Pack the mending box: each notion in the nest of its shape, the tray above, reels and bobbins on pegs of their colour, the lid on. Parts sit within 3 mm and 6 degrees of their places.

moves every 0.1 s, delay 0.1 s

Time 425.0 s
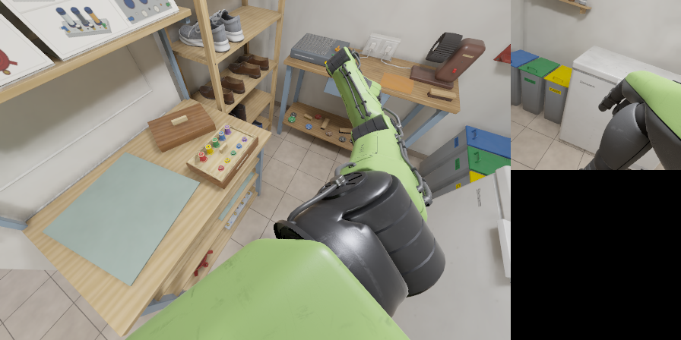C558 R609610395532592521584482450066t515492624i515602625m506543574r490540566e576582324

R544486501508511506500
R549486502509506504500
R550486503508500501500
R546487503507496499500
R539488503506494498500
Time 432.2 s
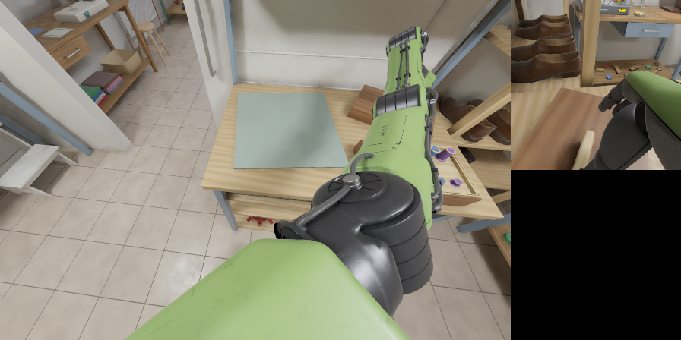C558 R645600397527589536581499441066t515492624i515602625m506543574r490540566e581565327

R502507503501498500500
R505515506501495500500
R504521505
R502523502500498500500
R500521501500499500500
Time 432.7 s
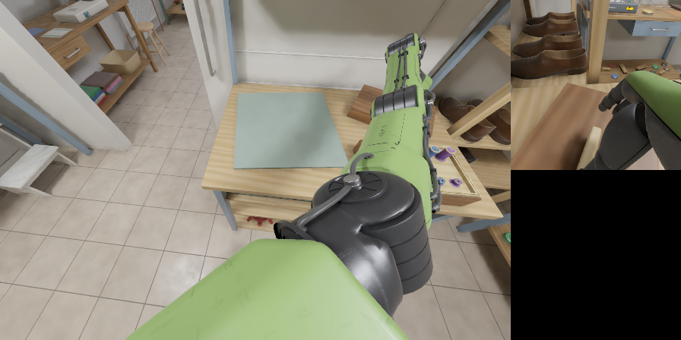C558 R647605398526589538583500445066t515492624i515602625m506543574r490540566e580565327

R500516500
R500511500
R500508500
R499504500500500500500e499502500
hold
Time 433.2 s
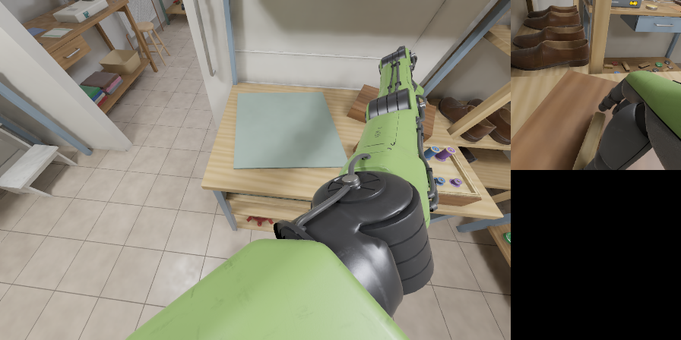C558 R647612399525589538584500446066t515492624i515602625m506543574r490540566e579567328

hold
hold
R500500500
hold
hold
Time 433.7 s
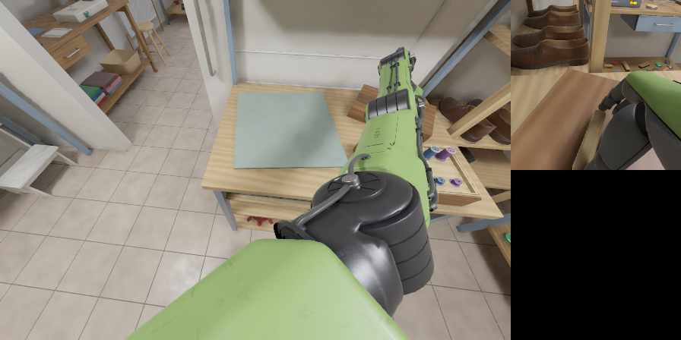C558 R647613399525589538584500446066t515492624i515602625m506543574r490540566e578568328

R499499500
hold
hold
hold
Rt500505500i500494500
hold
